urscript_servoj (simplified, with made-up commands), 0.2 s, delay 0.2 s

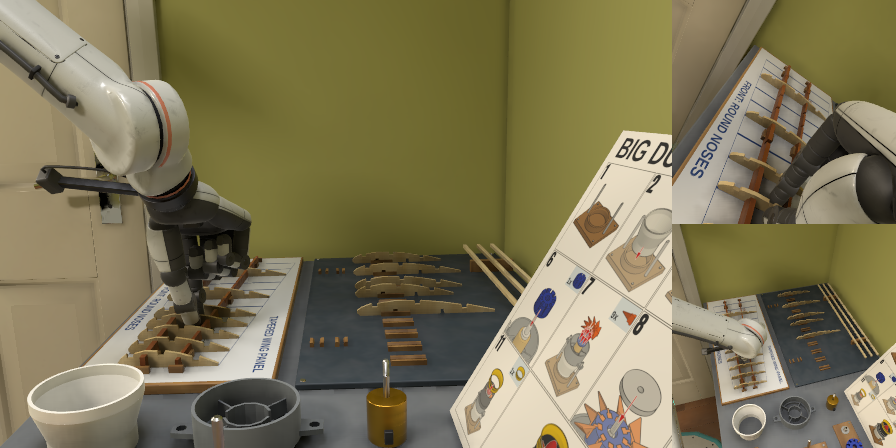R joints 1 1 131 41 59 -130, 463 149 29, 4 8 -100, 28 96 9, 0, tips 22 53 177, 23 76 179, 9 64 89, -14 61 79, -31 60 72. Torso joints 442. Base. Camera 535 -631 288, 15 97 -19, 99 -16 -3
servoj([0.0169, 0.0255, 2.2915, 0.7236, 1.0226, -2.2686])
rq_move(255)
set_thumb([0.022, 0.053, 0.177])
set_index([0.023, 0.076, 0.179])
set_middle([0.009, 0.064, 0.089])
set_ring([-0.014, 0.061, 0.079])
set_little([-0.031, 0.060, 0.072])
set_torso([0.442])
set_base([0.000, 0.000, 0.0000])

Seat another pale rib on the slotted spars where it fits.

rq_move(238)
set_thumb([0.022, 0.043, 0.177])
set_index([0.021, 0.090, 0.179])
set_middle([0.009, 0.062, 0.096])
set_ring([-0.014, 0.059, 0.085])
set_little([-0.030, 0.058, 0.077])
